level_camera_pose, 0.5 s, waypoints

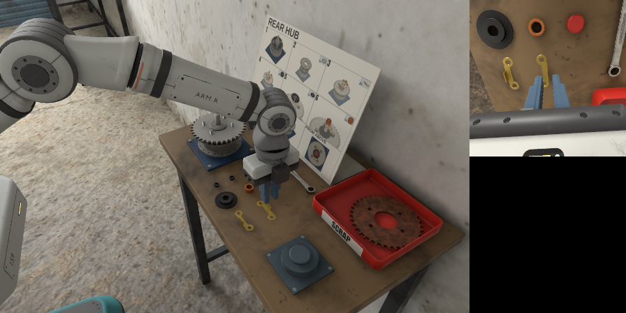R 55 557 515, 0 100 0, 88 0 48, 14. Base. Camera 605, -3 65 76, 100 4 0
R514639379500600500588500548014 B500500500

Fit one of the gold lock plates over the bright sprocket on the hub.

R514646379500600500588500548014
